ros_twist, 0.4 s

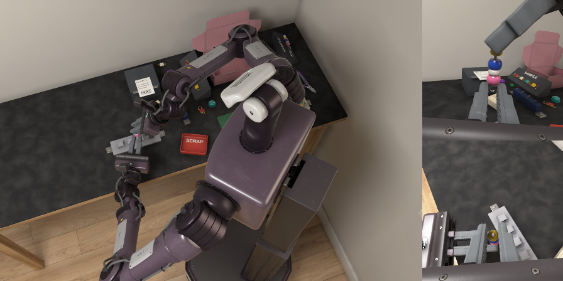R 485 -21 208, 60 29 -74, 44 -90 1, 14. L 482 -14 142, 42 -91 4, -91 -42 0, 11. Base. Camera -70 465 1521, 21 -39 -90, -87 -50 2

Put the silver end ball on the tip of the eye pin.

right_twist: {linear: {x: 0.000, y: 0.000, z: 0.000}, angular: {x: 0.00, y: 0.00, z: 0.00}}
right_gripper: {position: 0.028}
left_twist: {linear: {x: 0.000, y: 0.000, z: 0.000}, angular: {x: 0.00, y: 0.00, z: 0.00}}
left_gripper: {position: 0.000}
cmd_vel: {linear: {x: 0.000, y: 0.000}, angular: {z: 0.000}}
